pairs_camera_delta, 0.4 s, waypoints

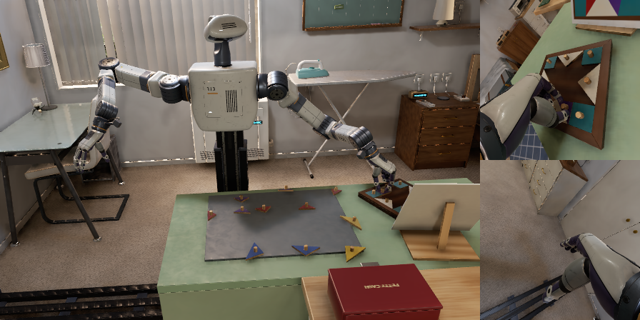R -589 19 1609, 5 91 42, -67 34 -66, 96, tips 15 -12 123, 21 106 124, 4 106 125, -13 107 122, -28 104 102. L 571 109 1591, 5 90 43, -92 -13 38, 8, tips 15 -31 124, 15 -63 126, 6 -44 72, -10 -40 65, -22 -40 59. Base. Camera 1684, -4 -91 -42

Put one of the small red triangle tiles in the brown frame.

R: position x=+0 y=+0 z=+0 | L: position x=-44 y=-26 z=+1 rotation rx=-0.2 ry=+8.3 rz=+7.0 grip=+4 thumb thumb_x=+0 thumb_y=+3 thumb_z=+0 index index_x=+0 index_y=-3 index_z=+0 middle middle_x=+0 middle_y=+0 middle_z=+2 ring ring_x=+0 ring_y=+0 ring_z=+2 little little_x=+0 little_y=+1 little_z=+1 | base forward=+0 left=+0 turn_left=+0.0
